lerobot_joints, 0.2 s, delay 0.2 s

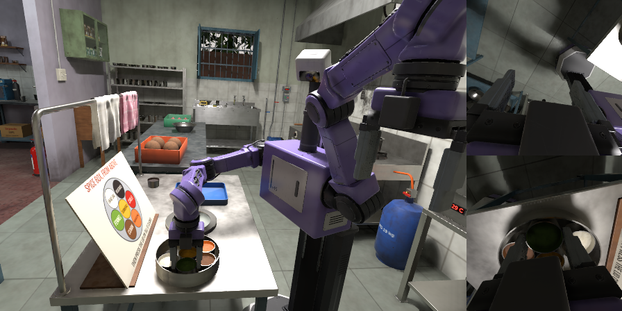R joints 80 4 102 74 -61 -121 40, 508 59 59, 0 -1 -100, 94 -34 0, 61. L joints 155 -14 -77 77 83 -139 -12, 340 479 453, 0 0 -100, 0 -100 0, 94. Torso joints 637. Base. Camera 684 663 573, -43 -86 -28, -90 44 6
{"right_j1.pos": 80.1, "right_j2.pos": 4.0, "right_j3.pos": 101.7, "right_j4.pos": 74.2, "right_j5.pos": -61.1, "right_j6.pos": -121.4, "right_j7.pos": 40.2, "right_grip.pos": 65, "left_j1.pos": 155.0, "left_j2.pos": -14.1, "left_j3.pos": -76.7, "left_j4.pos": 76.5, "left_j5.pos": 82.6, "left_j6.pos": -139.3, "left_j7.pos": -11.9, "left_grip.pos": 100, "t1.pos": 637.1, "forward.pos": 0.0, "left.pos": 0.0, "turn_left.pos": 0.0}

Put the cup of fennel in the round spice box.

{"right_j1.pos": 80.2, "right_j2.pos": 3.9, "right_j3.pos": 101.7, "right_j4.pos": 74.1, "right_j5.pos": -61.0, "right_j6.pos": -121.5, "right_j7.pos": 40.1, "right_grip.pos": 81, "left_j1.pos": 155.0, "left_j2.pos": -14.0, "left_j3.pos": -76.7, "left_j4.pos": 76.5, "left_j5.pos": 82.6, "left_j6.pos": -139.3, "left_j7.pos": -12.0, "left_grip.pos": 100, "t1.pos": 637.1, "forward.pos": 0.0, "left.pos": 0.1, "turn_left.pos": 0.0}
